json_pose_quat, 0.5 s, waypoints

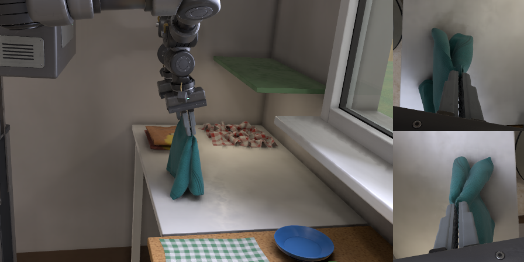R 486 -30 952, 23 2 -97, -97 -9 -23, 4. L 470 122 952, 23 2 -97, 97 9 23, 4. Base. Camera 316 -1285 1386, 14 94 -32, 99 -12 8
{"right": {"position": [0.486, -0.030, 0.952], "rotation": [0.087, -0.734, 0.669, -0.078], "gripper": 0.004}, "left": {"position": [0.470, 0.122, 0.952], "rotation": [0.078, 0.669, 0.734, 0.084], "gripper": 0.004}, "base": [0.000, 0.000, 0.000]}

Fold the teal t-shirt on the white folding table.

{"right": {"position": [0.531, -0.025, 0.905], "rotation": [0.117, -0.729, 0.666, -0.104], "gripper": 0.006}, "left": {"position": [0.515, 0.127, 0.905], "rotation": [0.103, 0.666, 0.731, 0.112], "gripper": 0.006}}
